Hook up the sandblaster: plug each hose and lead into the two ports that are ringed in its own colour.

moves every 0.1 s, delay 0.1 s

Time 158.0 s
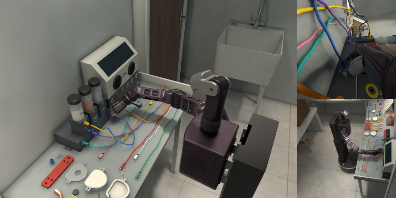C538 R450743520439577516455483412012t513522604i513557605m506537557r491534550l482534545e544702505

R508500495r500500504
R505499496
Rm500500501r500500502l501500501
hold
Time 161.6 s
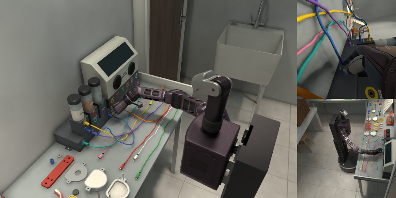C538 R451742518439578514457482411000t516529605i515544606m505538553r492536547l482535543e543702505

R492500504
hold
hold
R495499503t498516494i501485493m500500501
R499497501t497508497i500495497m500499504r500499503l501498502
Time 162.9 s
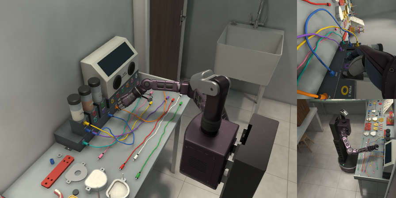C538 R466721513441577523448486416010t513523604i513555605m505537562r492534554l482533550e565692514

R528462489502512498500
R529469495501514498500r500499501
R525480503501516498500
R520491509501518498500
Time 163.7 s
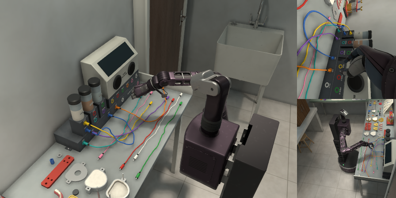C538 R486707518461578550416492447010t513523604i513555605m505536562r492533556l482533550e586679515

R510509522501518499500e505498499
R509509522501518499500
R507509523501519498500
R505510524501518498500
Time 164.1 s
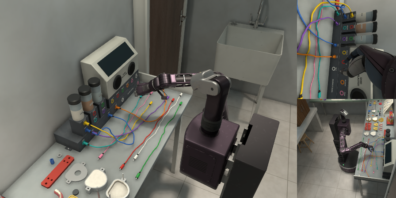C538 R491711528477577559404494471010t513523604i513555605m505536562r492533556l482533550e588679515

R502510526501518498500
R499510527501518498500
R495509528501518499500
R492509530501518499500
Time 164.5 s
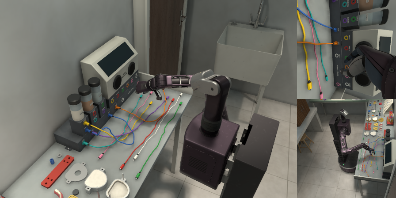C538 R492715540496577563400497498010t513523604i513555605m505536562r492533556l482533550e584682515

R490510532501518498500
R488512534501518498500
R488519536500517499500
R490525536500516499500
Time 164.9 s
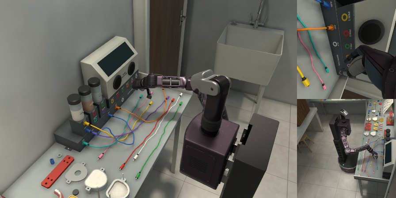C538 R488721555515577562403499525010t513523604i513555605m505536562r492533556l482533550e572686516

R495530530501511499500
R499532522501506499500e484510496
R502528514501503500500
R503522509
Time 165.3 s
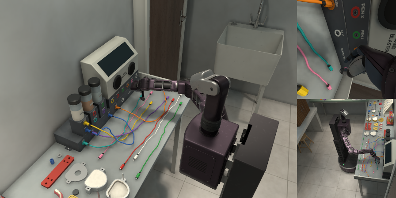C538 R487735568526577559408500540010t513523604i513555605m505536562r492533556l482533550e561692514

R503515505
R502509502
R500504500
hold
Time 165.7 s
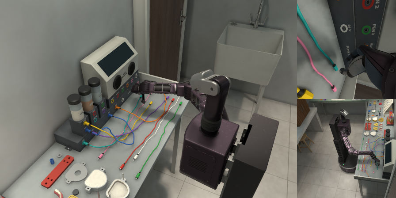C538 R488740570525576559408500540010t513523604i513555605m505536562r492533556l482533550e560694513

hold
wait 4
R503499504500498500500
R505499509500497500500
R505499510500497500500
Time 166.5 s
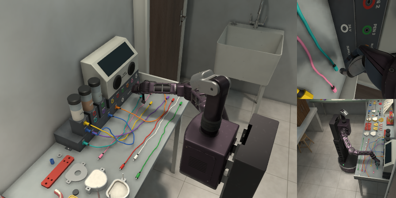C538 R488740571524577560407500538010t513523604i513555605m505536562r492533556l482533550e561693513

R504499508501497500500
R502498504
R501499500500500500500
R500499499
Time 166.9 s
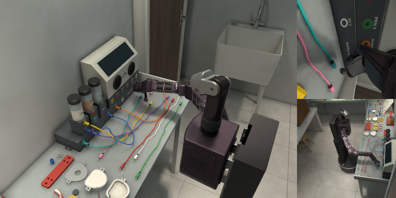C538 R489740574522576561406500535010t513523604i513555605m505536562r492533556l482533550e561693513

hold
hold
R500504498
R500509498
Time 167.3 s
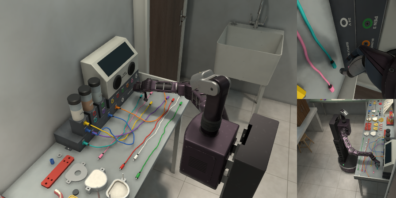C538 R489740574523576561406500535010t513523604i513555605m505536562r492533556l482533550e561693513

R500514498
R500516498
R500516499
R501513499
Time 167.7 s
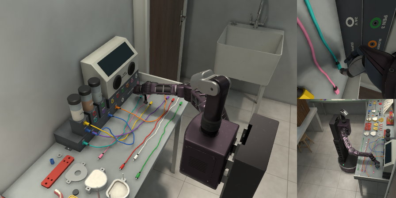C538 R489747574523576560406500535010t513523604i513555605m505536562r492533556l482533550e560697512

R501508499
R500505498
hold
hold
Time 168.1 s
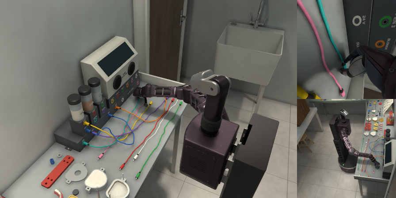C538 R489750574522576561406500535010t512523604i513555605m505536562r492533556l482533550e559698512

hold
Rt501505500i501495500
hold
Ri501494500
Rt500504500i501493500
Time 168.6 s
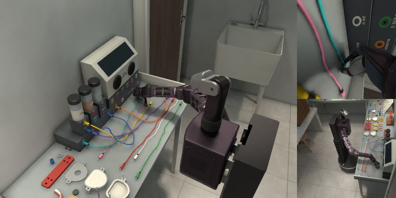C538 R489750574522576561406499535006t512527604i513554606m505536562r492533556l482533550e559698511

Rt500504500i501492499
Rt500501500i501492499
Rt501510497i502486495m500500499r500500499l500500499
Rt503521491i505476489m500500497r500500497l500500498
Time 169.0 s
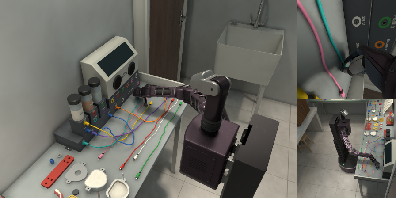C538 R489750574522576561406499535004t512528605i513551607m505536562r492533556l482533550e559698511

Rt504529486i506470483
Ri506471484m500500497l501500498
Rt504528486i507470484m500500497r500500498l501501498
Ri506470484r500500498
Rm500500497r500500498l500500498
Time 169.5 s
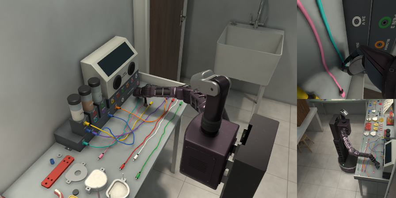C538 R489750574522576561406499535001t513530604i513550606m505537558r492533552l483533547e559698511

Rr500500498l500500498
hold
R501499498m500500498r500500498l500500498
R500496496
R498489492
R496480487500499499500t502520491i504476489m500500498r499501499l500501499
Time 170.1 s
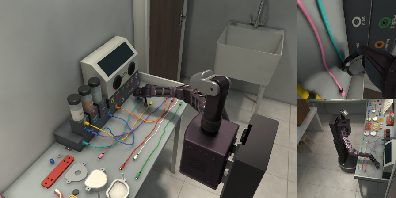C538 R489749573522576561406500535001t513530604i513550606m505537555r492533549l482533544e559698512

R495474481500497499500t502512496i503484494
R495469475500494499500i502484494m500501498
R495465470499490499500t502515495i502482493r500501499l500501499e515482507
R495464465499486498500t503518493i502480492
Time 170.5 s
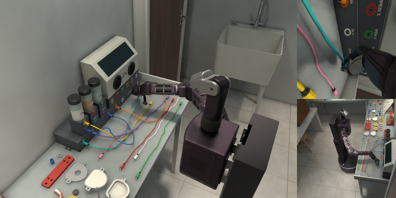C538 R487739566520576562405501531002t512529604i515550606m505537553r491534548l482534543e563694513

R494465461499483497500t503522491i504478490r500501499
R493469459499482496500t504524489i504475488r500501499
R491474458499482496500t504527487i505473486
R488480457499482497500t505529486i506471484r500501500
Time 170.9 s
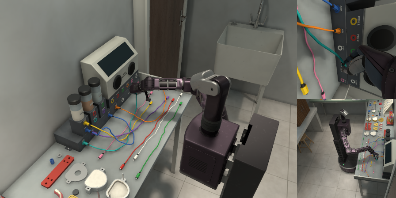C538 R484725551509576564400505508002t513529604i514549606m505538552r492535547l482535542e569687516

R485486456499482497500
R482492454500481497500t504526488i505474487
R480497453500481496500t503518493i503482492
R479499453500482496500t503514495i503485494e483498499
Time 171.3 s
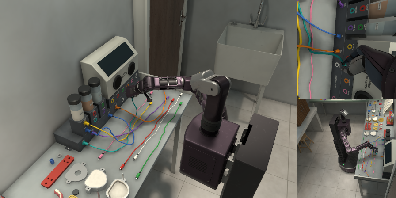C538 R477719532494576565402510480002t512529604i513549606m505538552r492536547l482535542e567685516

R479499454501482497500
R479500454501482497500
R478500455501482497500
R476500456501482497500t505517494i501482493
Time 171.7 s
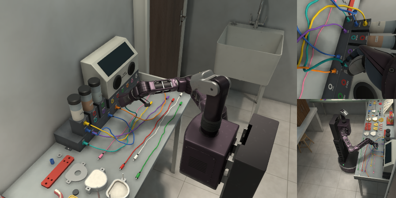C538 R467719512481576562412515455002t512529604i515549606m505538552r492536547l482535542e558685515

R473501458501482497500t506520492i502479491
R470502461501481498500t506523490i503477490
R470504467501482498500t506526488i505475488
R473507475502482498500t506529487i505473486
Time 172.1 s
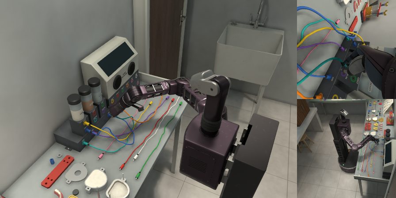C538 R455719494468576557428520433002t512529604i514549606m505538552r492536547l482535542e545686511

R478510484502483498500t506529486i505471484
R485512494502484499500e489498495
R490512501502487499500t507529485e494499497
R491510504502490499500
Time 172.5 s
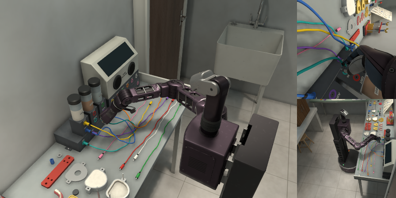C538 R445724487457576549448524418002t512529604i513549606m505538552r492536547l482535542e536686507

R491508503501493499500
R492504503
R494501502
R498500500t504525488i505474487
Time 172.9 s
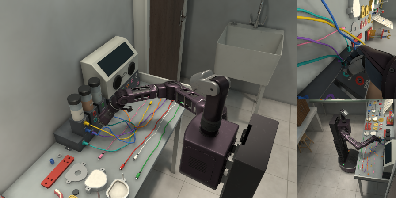C538 R441727489453576545458526413001t514529604i513549606m505538552r492536547l482535542e533687505

Rt502517494i503482493
Rt502514495i502486495
hold
hold
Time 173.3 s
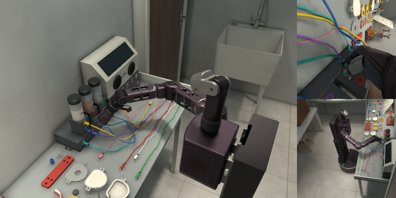C538 R440727489453575545458526413002t514529604i513549606m505538552r492536547l482535542e533687505

R498499500499499499500
R496499501499499497500
R495498501499499497500
R496498500499500498500
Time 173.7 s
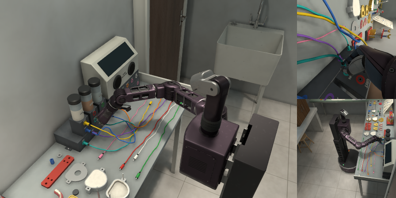C538 R439727490454577544459526413002t514529604i513549606m505538552r492536547l482535542e532686504

R496499501
R496499501
R497499500
R497498501500500500500t501515495
